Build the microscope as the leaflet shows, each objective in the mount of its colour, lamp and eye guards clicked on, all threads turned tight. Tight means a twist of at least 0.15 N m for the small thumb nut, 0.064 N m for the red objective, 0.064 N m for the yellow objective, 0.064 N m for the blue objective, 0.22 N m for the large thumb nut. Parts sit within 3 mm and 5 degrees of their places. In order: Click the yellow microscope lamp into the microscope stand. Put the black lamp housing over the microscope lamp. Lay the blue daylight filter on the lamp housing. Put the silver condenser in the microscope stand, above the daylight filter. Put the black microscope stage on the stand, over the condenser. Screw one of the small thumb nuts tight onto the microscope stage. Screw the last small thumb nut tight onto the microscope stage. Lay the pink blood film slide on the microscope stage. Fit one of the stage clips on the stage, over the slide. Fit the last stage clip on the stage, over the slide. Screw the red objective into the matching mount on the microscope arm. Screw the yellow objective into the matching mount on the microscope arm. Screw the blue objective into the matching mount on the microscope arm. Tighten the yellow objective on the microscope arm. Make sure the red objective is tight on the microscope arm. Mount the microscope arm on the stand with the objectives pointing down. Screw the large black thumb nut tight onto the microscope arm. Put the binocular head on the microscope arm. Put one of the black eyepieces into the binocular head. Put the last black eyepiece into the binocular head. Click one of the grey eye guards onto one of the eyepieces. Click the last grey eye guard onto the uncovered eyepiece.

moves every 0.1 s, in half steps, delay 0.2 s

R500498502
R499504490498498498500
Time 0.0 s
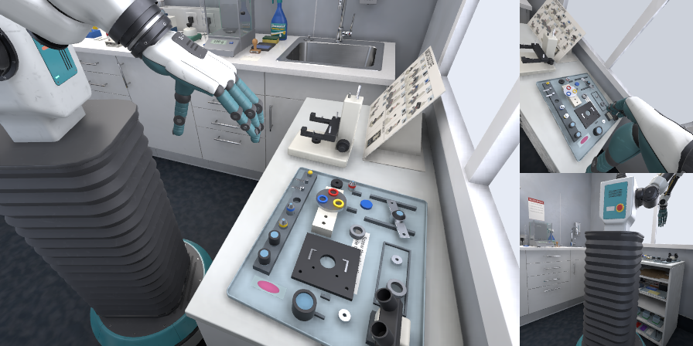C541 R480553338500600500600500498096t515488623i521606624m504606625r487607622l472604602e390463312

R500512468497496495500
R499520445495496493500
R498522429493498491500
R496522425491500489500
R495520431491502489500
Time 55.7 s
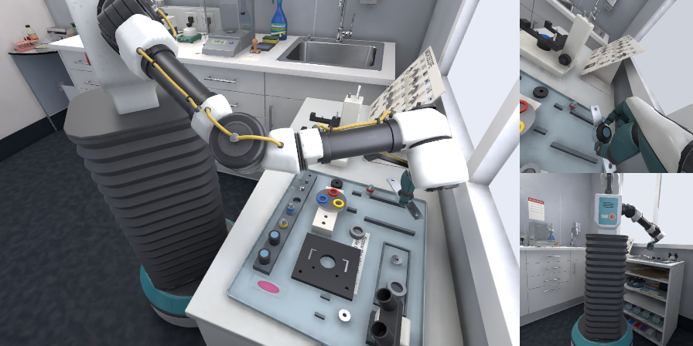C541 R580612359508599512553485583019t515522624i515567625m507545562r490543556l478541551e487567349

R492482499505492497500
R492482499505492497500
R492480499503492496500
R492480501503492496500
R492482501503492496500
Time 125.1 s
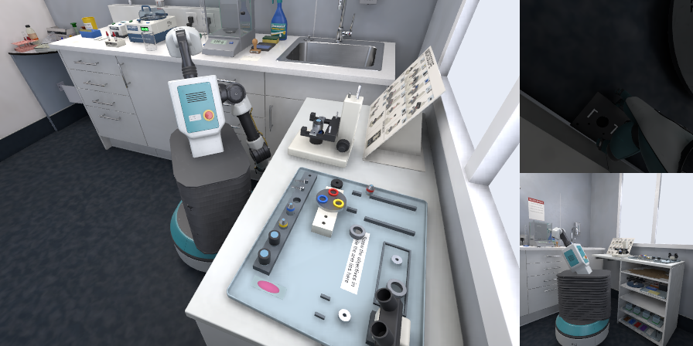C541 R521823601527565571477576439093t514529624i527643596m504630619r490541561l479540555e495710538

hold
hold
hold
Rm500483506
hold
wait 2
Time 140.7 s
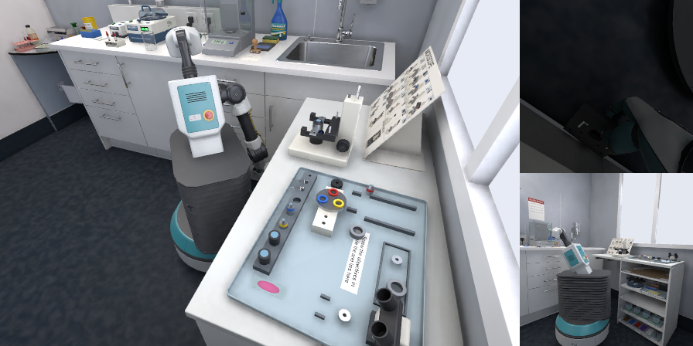C541 R518828601526567570477575438002t521548619i525566626m505564622r490541561l479540555e491712541

R500494502
R497490494
R494484485
R495480479
R493478481
R492478483
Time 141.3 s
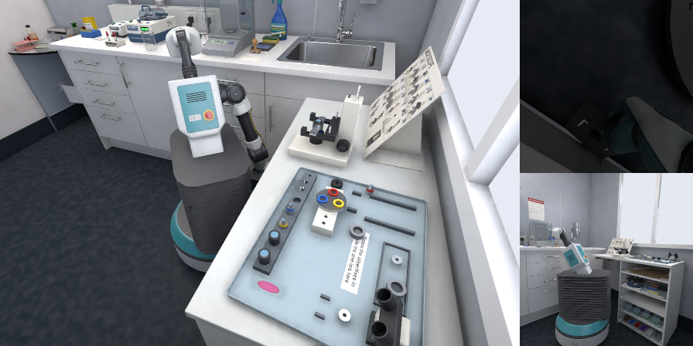C541 R517826599526567570477575438001t523549619i525567626m505563622r490541561l479540555e492711537

R494482483
R497488490
hold
R498494500502500498500
hold
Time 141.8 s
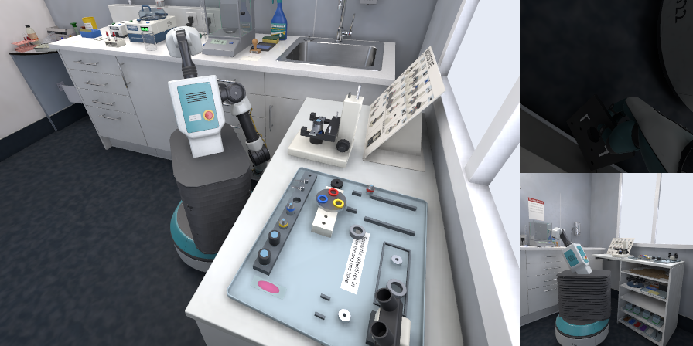C541 R516823595526566570476575438000t526550618i524569626m505559621r490541561l479540555e494709532

hold
hold
R497482490
R494466483
R493456477
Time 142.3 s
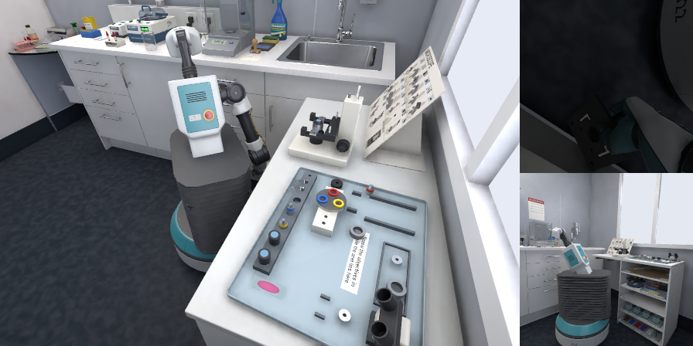C541 R515823595527566570477575438000t526550618i524569626m505559621r490541561l479540555e494709531

R491456479
R493462479
R494468485
R497480492
hold
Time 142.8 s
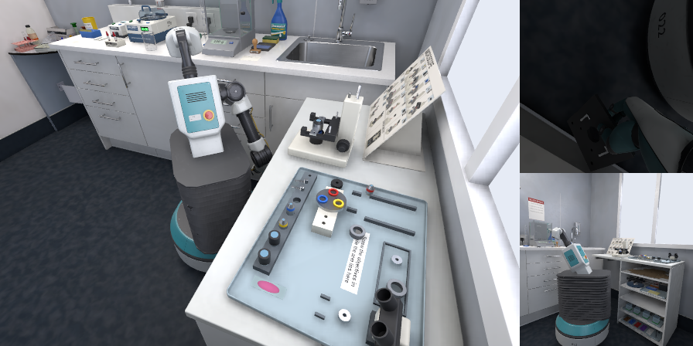C541 R514814590527566570477575438000t526550617i524569626m505559621r490541561l479540555e498703521

hold
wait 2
B500501498
B499502493
B498505485
B497508477
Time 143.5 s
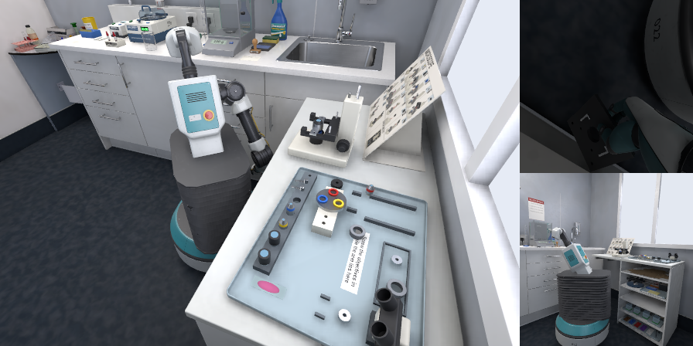C541 R514812589527566570477575438000t526550617i524569626m505559621r490541561l479540555e498703519

B496511469
B495513462
B494515455
B493518449
B493520443
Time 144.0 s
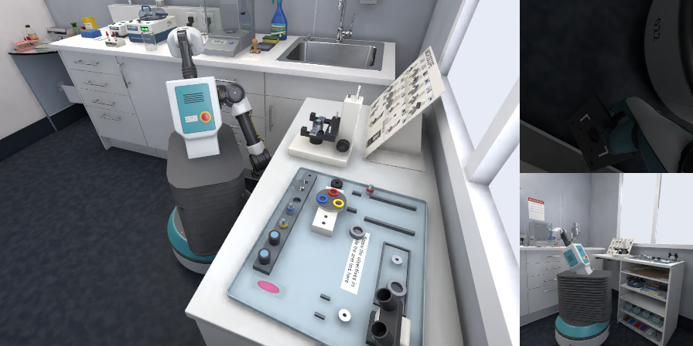C541 R518812576535566567470575441000t526550617i524569626m505559621r490541561l479540555e493703507

B492522436
B492524432
B492525428
B491526424
B491528420
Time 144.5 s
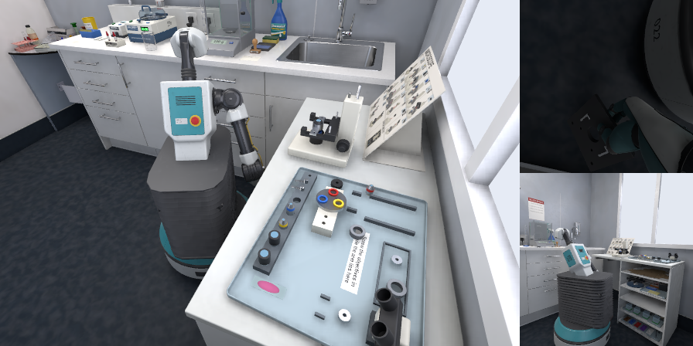C541 R521812548549566557457575450000t526550617i524569626m505559621r490541561l479540555e481703486

B491528419
B490529416
B490529417
B490530416
B491529417
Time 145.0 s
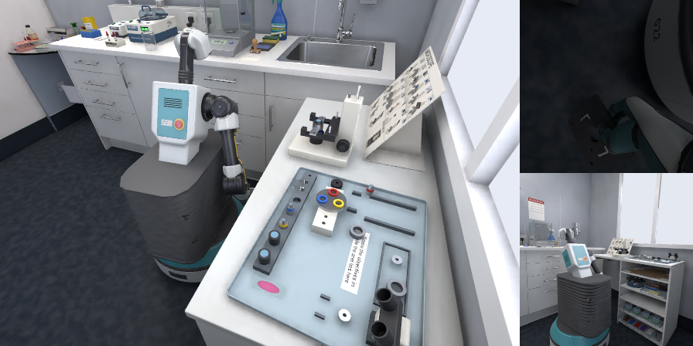C541 R516812511564566540444575465000t526550617i524569626m505559621r490541561l479540555e459703463

B491528419
B491527422
B491526425
B491526426
B492524431
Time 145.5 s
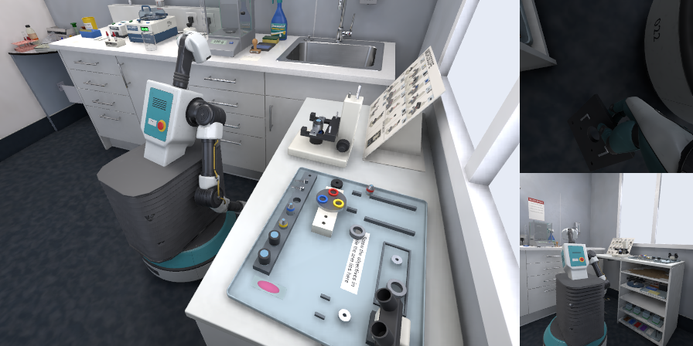C541 R500812478573566519436575484000t526550617i524569626m505559621r490541561l479540555e431703450

B493522437
B493519443
B493518448
B494516455
B495513463
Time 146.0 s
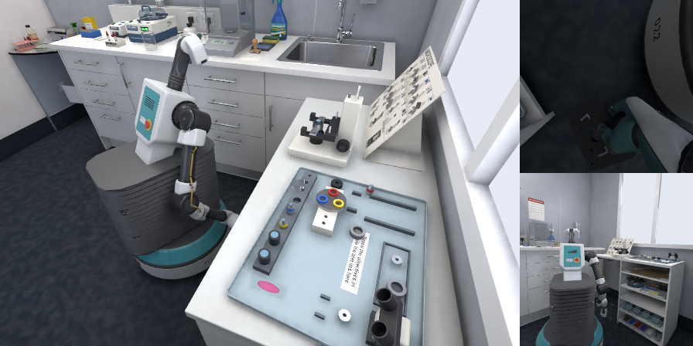C541 R480812455575566501434575499000t526550617i524569626m505559621r490541561l479540555e408703445

B496510470
B497508477
B499505485
hold
hold
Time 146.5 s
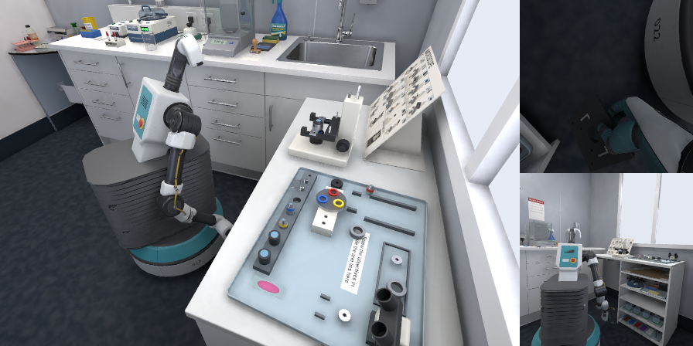C541 R469812447575566492435575507000t526550617i524569626m505559621r490541561l479540555e397703444

hold
hold
hold
R500492500
R502486502e502492500
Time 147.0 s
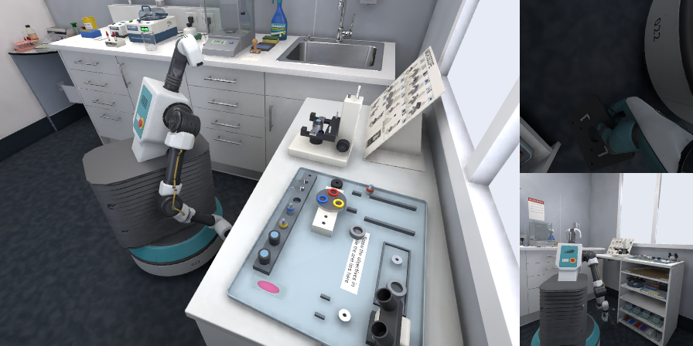C541 R469812446575566491435575507000t526550617i524569626m505559621r490541561l479540555e397703444

R504478503500500498500e502484502
R504472503e501478504
R500466502e501472504
R500460502e501464506
R500452500500500498500e501456506
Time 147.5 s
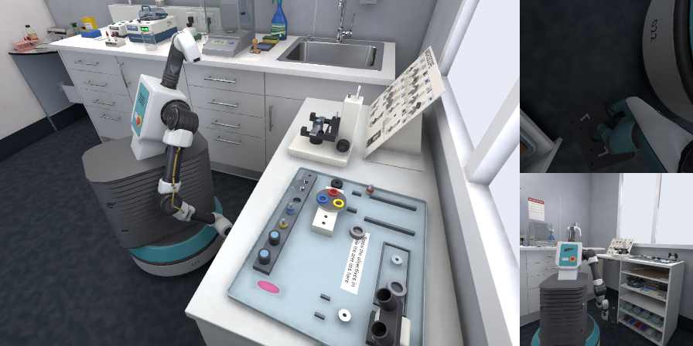C541 R470808447575565492435576508000t526550617i524569626m505559621r490541561l479540555e397699445

R500448500e499452504
R500442500e496450499
R500442502e496452499
R498446500e498452500
R500450500e501456504
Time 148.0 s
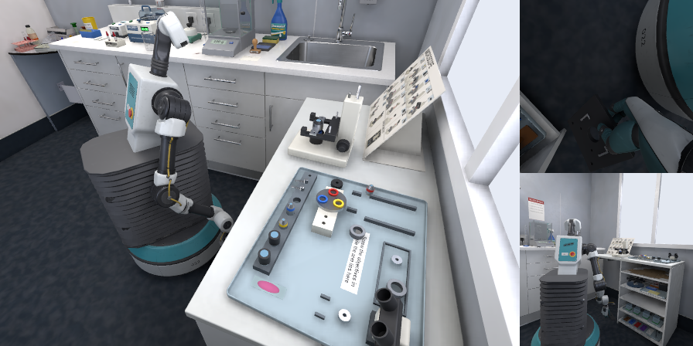C541 R470795447576565492436576508000t526550617i524569626m505558621r490541561l479540555e397687445

R500454500e501456504
R500452500e501456504
R498452500e501454504
R498454500e503454506
R498454500e501454506
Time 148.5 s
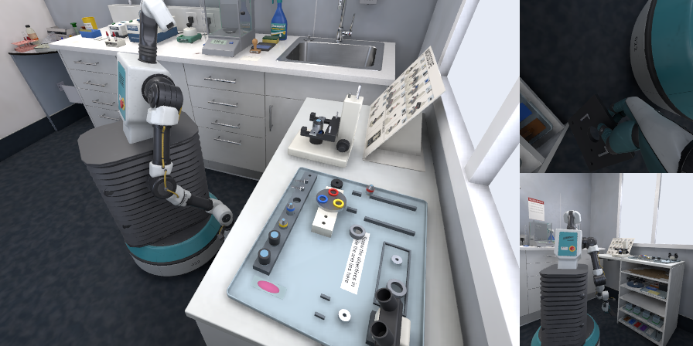C541 R470783447576565492436576508000t526550617i524569626m505558621r490541561l479540555e397675446

R498450502e500454502
R498452502e500456502
R498454500e502456502
R498456500e503456505
R498452500e500454502
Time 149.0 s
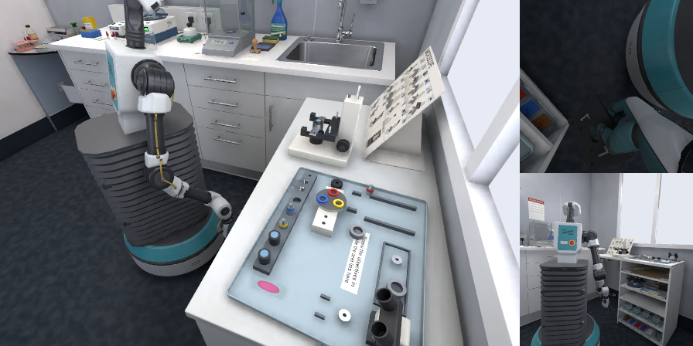C541 R470772447576565492436576508000t526550617i524569626m505558621r490541561l479540555e397664447

R498452500e500454502
R498452500e502456502
R498454500e501456504
R498456500e502456502
R498456500e502458502
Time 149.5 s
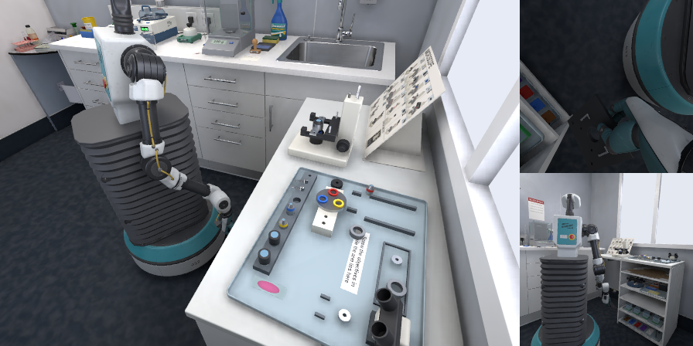C541 R470761447576565492436576508000t526550617i524569626m505558621r490541561l479540555e397652448

R498454500e502458502
R498450500e500456500
R498452500e502454502
R498452500e502454502
R498450502e500454500
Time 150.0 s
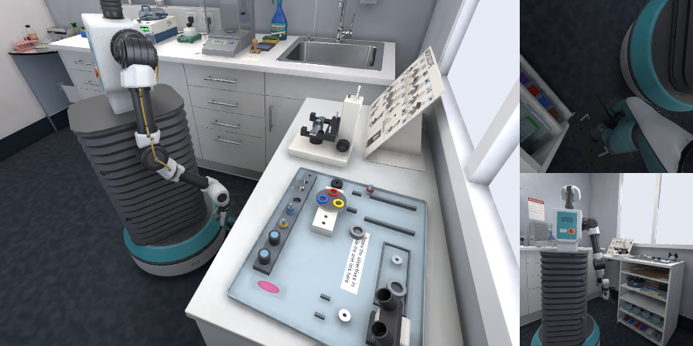C541 R470750447576565492436576508000t526550617i524569626m505558621r490541561l479540555e397641449

R498448500e500454500
R498452500e502454500
R500452500e502454500
R498452502e502456500
R498450502e500454500
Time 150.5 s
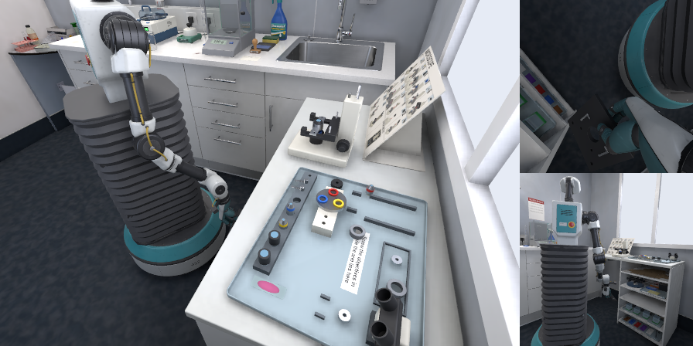C541 R469738447576565492436576508000t526550617i524569626m505558621r490541561l479540555e397629449

R498452500498500502500e504454503
R498454500e504456503
R498454500e502456500
R498454500e500456500
R498454500e502456500
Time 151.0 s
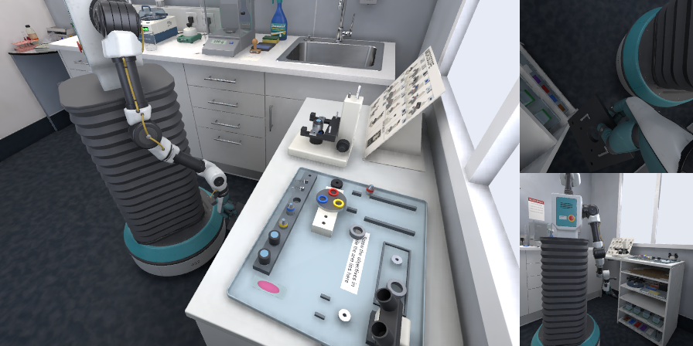C541 R469727447575566492435575507000t526550617i524569626m505558621r490541561l479540555e397618449

R498452502e500454500
R498454502e502454502
R498458502e507456505
R500464502e515456510
R500472502e513466508
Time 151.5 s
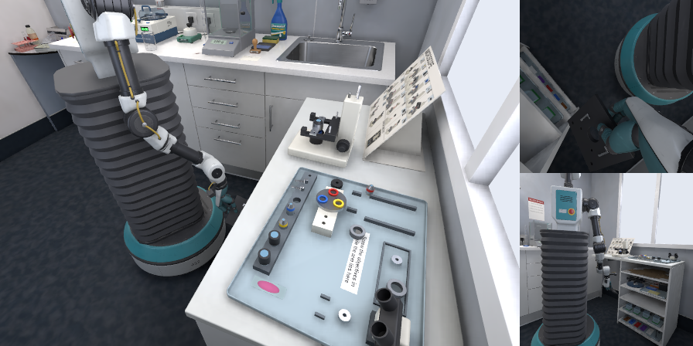C541 R469716446575566492435576507000t526550617i524569626m505558621r490541561l479540555e397607450

R498480500e507478505
R498488500
hold
R500494502
hold
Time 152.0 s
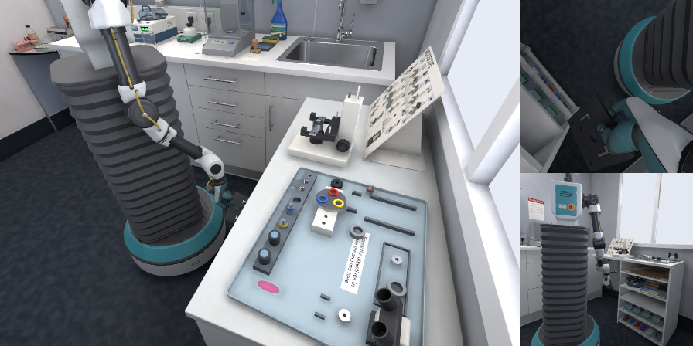C541 R469713446575566492435575507000t526550617i524569626m505558621r490541561l479540555e399601452

hold
R500474502498500500500
R500452500496500497500
R500426500493502495500
R500410500491502495500
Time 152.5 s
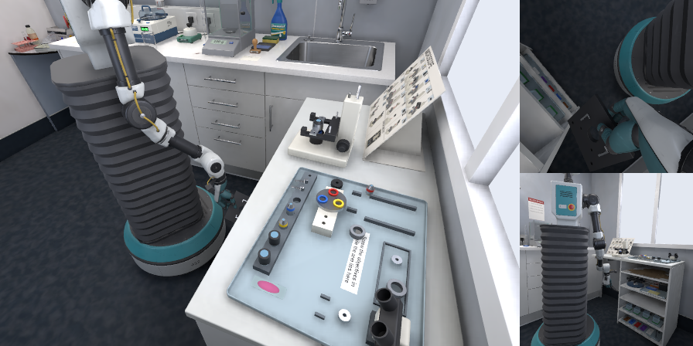C541 R469709446575565491435576507000t526550617i524569626m505558621r490541561l479540555e395601448

R504396503489502494500
R504390503489502494500
R504388503489502492500
R504388503489502492500
R504390503489502492500
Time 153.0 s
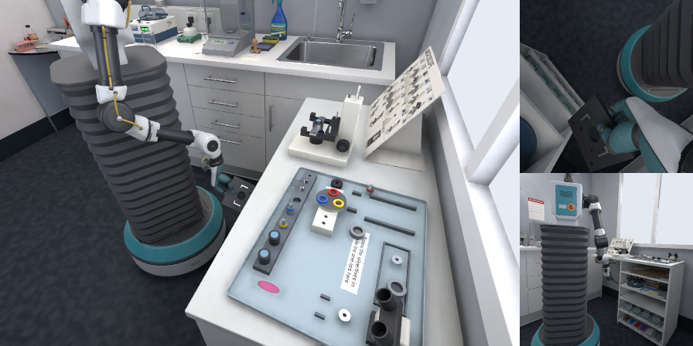C541 R469684446577561484438578501000t527551617i524569626m505558621r490541561l479540555e382597438

R506390503489502492500
R507390505487502492500
R511392508487502492500
R515392508487502492500
R519392509485502492500
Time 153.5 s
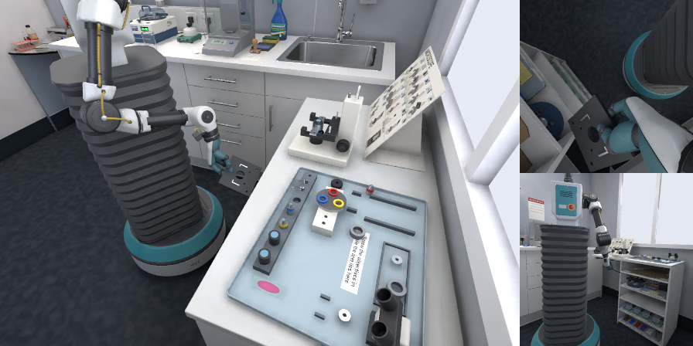C541 R470657446580555477442581494000t527551617i524569626m505558620r490541561l479540555e377593432

R521392511483502492500
R524394513483504492500
R528396514481504489500
R532398514481504489500
R538402517481504491500
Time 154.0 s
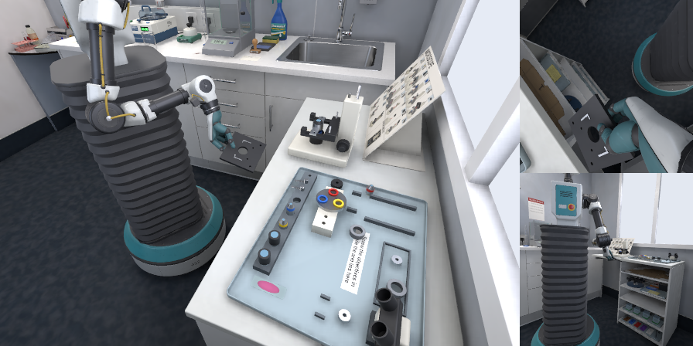C541 R475630448583546468448584484000t527551617i524569626m505558620r490541561l479540555e382596436

R546408518481504491500
R558420518481504489500
R564432519483502490500
R572442518485502492500
R574456518489502494500
